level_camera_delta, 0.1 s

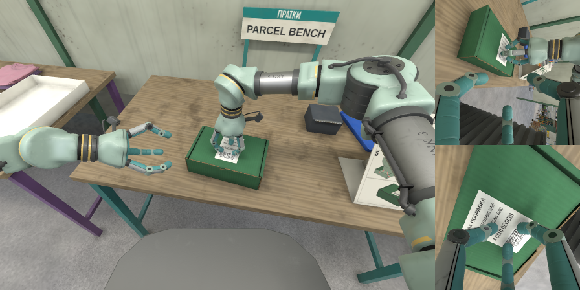R 40 491 427, 0 100 0, -30 0 -95, 35, tips 0 -26 147, 22 13 147, -22 13 147. L -144 390 329, 83 45 34, 25 -84 49, 70, tips 0 43 147, 37 -21 147, -37 -22 147. Base. Head 0 48. Camera 588, 0 75 67, 100 0 0

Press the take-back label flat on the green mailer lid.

R499508497500500500501t500501500i501500500m500500501 L500500500500500500501t500500500i500500500m500500500 B500500500
